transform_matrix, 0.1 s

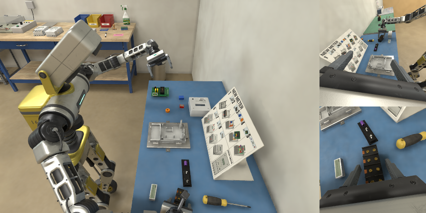R 533 -345 924, 24 65 -72, 94 -34 0, 70. L 483 270 1208, 24 -90 -36, -90 -8 -42, 110. Base. Camera 443 -692 1737, 2 77 -64, 100 -3 0
right matrix: 0.245 0.940 0.237 0.533 0.678 -0.341 0.652 -0.345 0.693 0.000 -0.721 0.924; gripper: 0.070
left matrix: -0.352 -0.904 0.241 0.483 -0.422 -0.076 -0.903 0.270 0.835 -0.420 -0.355 1.208; gripper: 0.110
base: 0.000 0.000 0.000

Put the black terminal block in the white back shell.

right matrix: 0.246 0.940 0.237 0.533 0.678 -0.341 0.651 -0.345 0.693 0.000 -0.721 0.924; gripper: 0.030
